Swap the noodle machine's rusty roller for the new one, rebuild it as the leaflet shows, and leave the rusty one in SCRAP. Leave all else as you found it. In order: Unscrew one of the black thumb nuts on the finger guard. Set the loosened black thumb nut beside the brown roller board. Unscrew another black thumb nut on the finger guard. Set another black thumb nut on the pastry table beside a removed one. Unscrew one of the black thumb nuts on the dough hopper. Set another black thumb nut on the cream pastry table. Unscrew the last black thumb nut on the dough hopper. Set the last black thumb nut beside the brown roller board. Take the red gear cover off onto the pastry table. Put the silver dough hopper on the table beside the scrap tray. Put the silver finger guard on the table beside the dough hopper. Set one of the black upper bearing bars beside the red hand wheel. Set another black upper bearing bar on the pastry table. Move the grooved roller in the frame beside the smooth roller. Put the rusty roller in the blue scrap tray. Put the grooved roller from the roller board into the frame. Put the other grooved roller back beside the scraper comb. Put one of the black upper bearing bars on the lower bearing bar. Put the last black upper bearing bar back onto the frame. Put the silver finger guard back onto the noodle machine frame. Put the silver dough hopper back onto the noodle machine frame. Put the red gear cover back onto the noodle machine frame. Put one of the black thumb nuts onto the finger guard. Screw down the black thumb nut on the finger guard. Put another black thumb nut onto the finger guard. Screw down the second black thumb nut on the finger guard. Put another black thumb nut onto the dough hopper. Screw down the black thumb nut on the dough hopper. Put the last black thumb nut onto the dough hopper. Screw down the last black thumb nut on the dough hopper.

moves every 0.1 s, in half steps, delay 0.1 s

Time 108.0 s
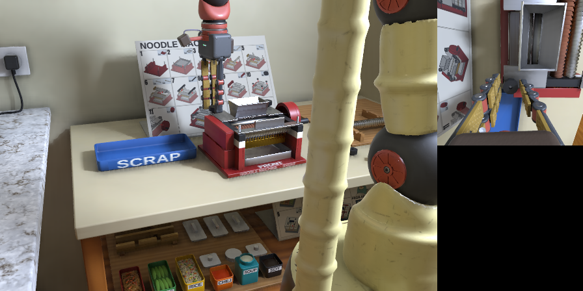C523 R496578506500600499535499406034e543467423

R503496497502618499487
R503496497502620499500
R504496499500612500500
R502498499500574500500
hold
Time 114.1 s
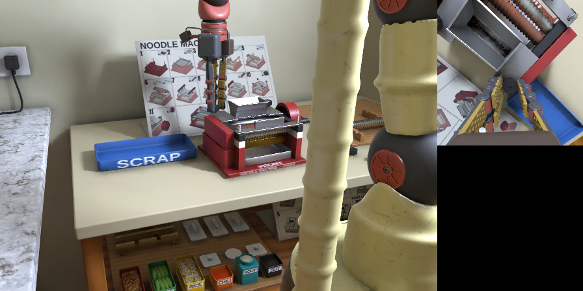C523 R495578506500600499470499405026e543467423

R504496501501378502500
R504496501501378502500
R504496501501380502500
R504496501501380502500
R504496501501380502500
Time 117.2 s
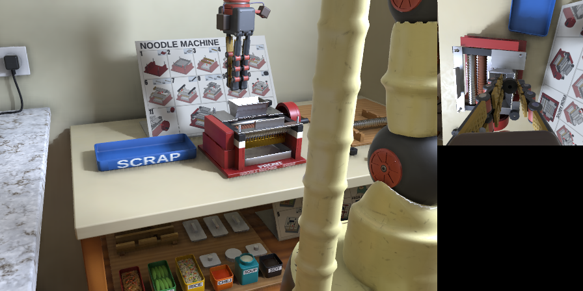C523 R511562506499600501453499588026e551461415

R616508496499576496500
R614514496499576498500
R614520496499578498500
R614526496499578498500
R614530496499578498500
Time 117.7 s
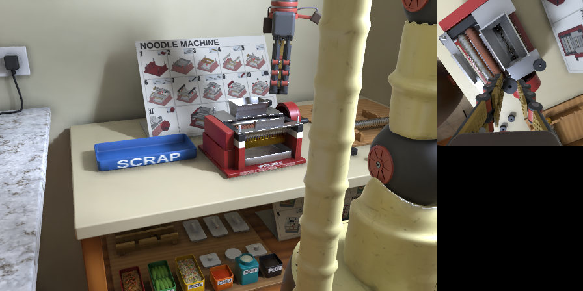C523 R540566505499600500517500599026e561459409

R611532495499576498500
R610532497499576496500
R610536496499576496500
R608540496501576496500
R606542497501576497500
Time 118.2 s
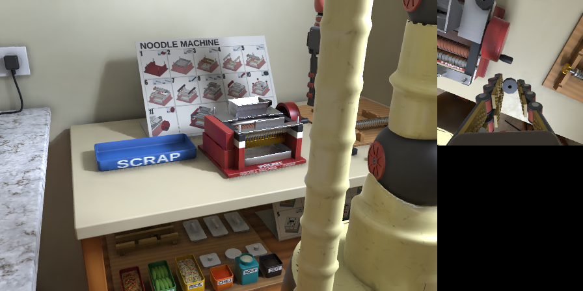C523 R567575504499600500574501567026e567460410

R605546495501576497500
R603550495499576498500
R601554496499570496500
R597556497499562496500
R591562497501548497500
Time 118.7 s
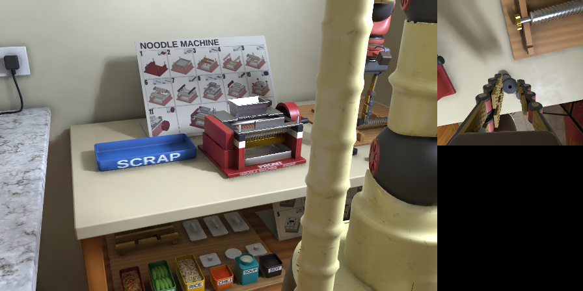C523 R595589503499600499600501505026e577464417

R579564497501534497500
R555556496501518497500
R530546497501508497500
R510524499
hold
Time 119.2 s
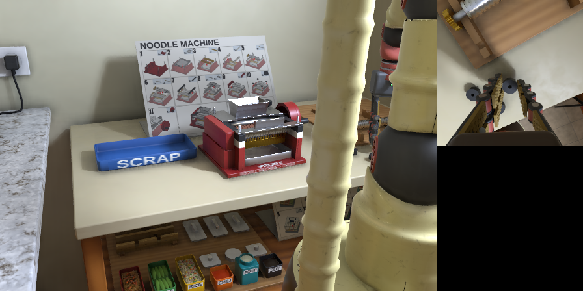C523 R608602502500600500599500488026e583468424

hold
hold
hold
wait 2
R495498497
hold
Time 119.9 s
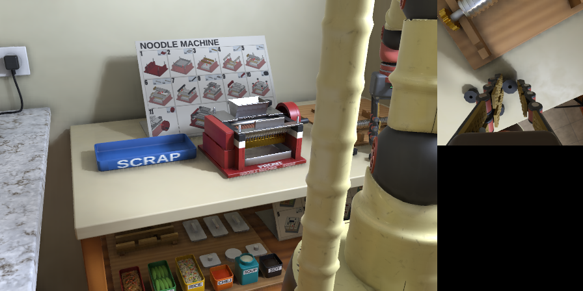C523 R608602502500600500599500489026e583468424

hold
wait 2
R499500498
R499504498
R499506498
R499506498
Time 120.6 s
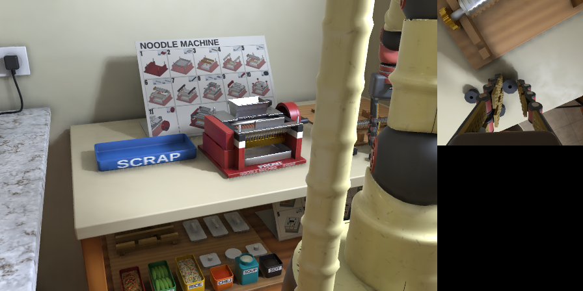C523 R608604502500600500599500489026e583469424

R499506498500500500500
R499508496
R497508499
R497506499
R499496498
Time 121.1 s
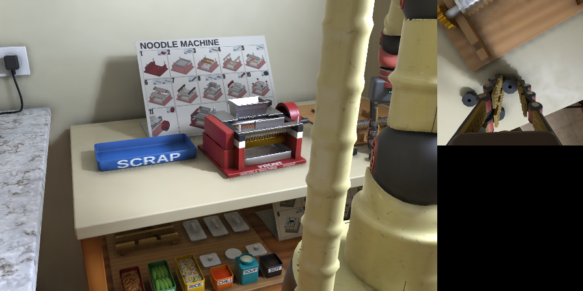C523 R608606502500600500599500489026e583469426

hold
hold
hold
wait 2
R497496497500500500514
R497496499500500500509
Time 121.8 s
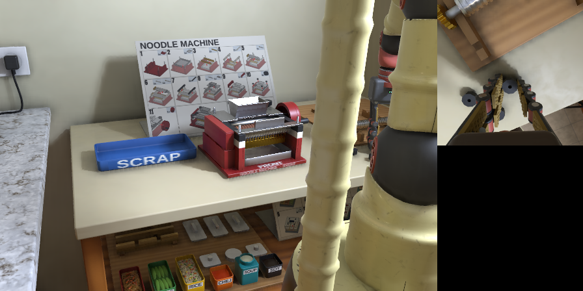C523 R608606502500600500599500489026e583469425

hold
R499496498
hold
hold
hold
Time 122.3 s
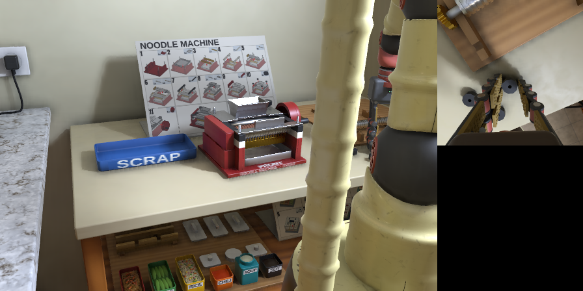C523 R607605502500600500599500489032e583469425

hold
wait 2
R499480498
R497460499500502500500
R492434500500508500500
R480420502500520500500
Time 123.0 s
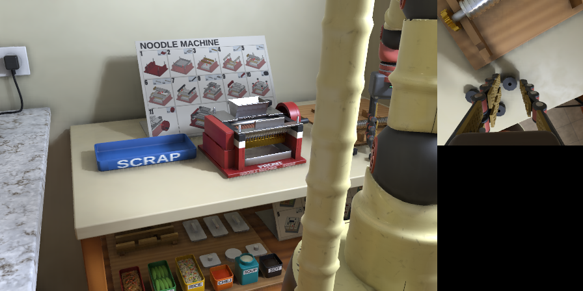C523 R607601502500600500599500488035e582468424

R457412509500546500500
R435414514500572500500
R418426519499592498500
R410438521499600498500
R404452521498604501500
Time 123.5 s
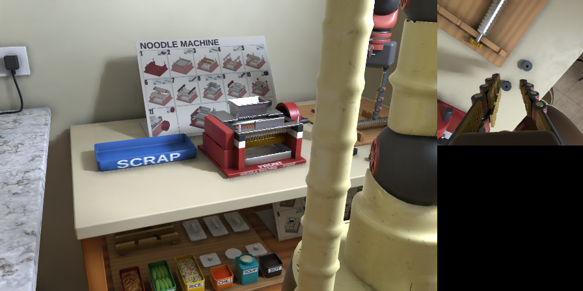C523 R591580507501600500573499432035e574462415

R400458522501604502500
R398466523501606502500
R396470524500606500500
R394478522500606500500
R393480525500604500500
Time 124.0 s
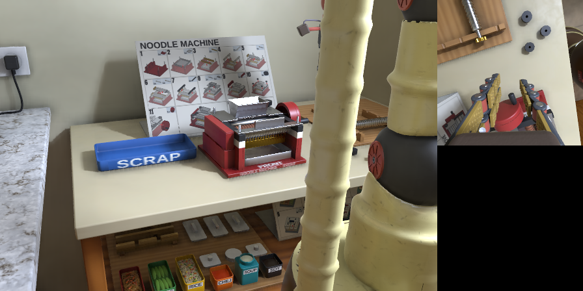C523 R566572513501600500491500400035e567462417

R393484525501604502500
R394488524501600502500
R396494524501584502500
R400500522501564502500
R422506518501538502500
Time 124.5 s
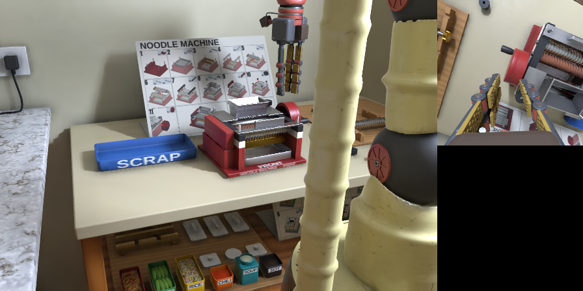C523 R542570519500600500428500431035e561463422

R447510512501518502500
R476506505
hold
hold
hold
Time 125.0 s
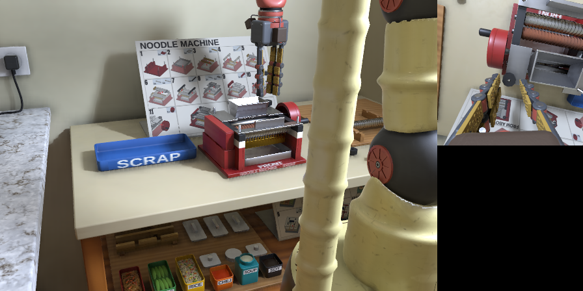C523 R532572522500600500419500441035e556466427

hold
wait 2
R504498499
R506498498
hold
hold
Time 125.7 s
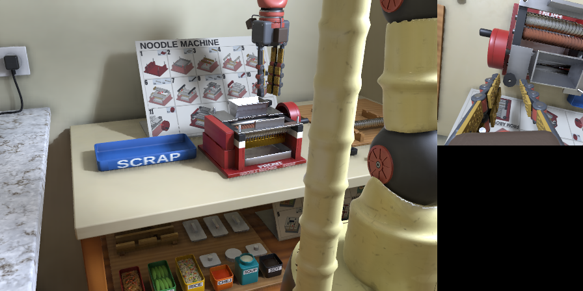C523 R532572522500600500420499441035e556466427

hold
R501508497501500497500
R501520497
R501526497
R502524499
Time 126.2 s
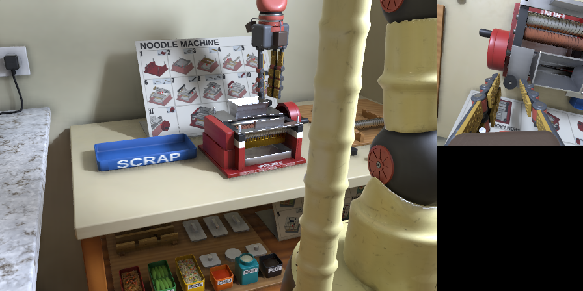C523 R532575522501600500420501441035e556466427

hold
R501504497
hold
R501496497500500500486
hold
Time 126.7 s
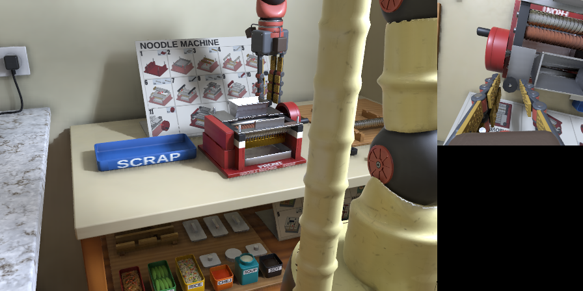C523 R532578522501600500420501441035e556467428

hold
hold
hold
hold
hold
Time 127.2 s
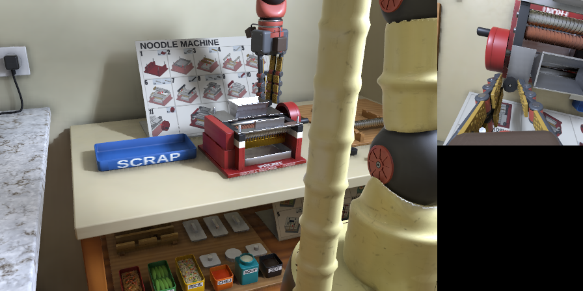C523 R532578522501600500420501441027e556467428

hold
hold
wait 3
R504498499501454502500
R504498499501408502500
R502498499501380502500
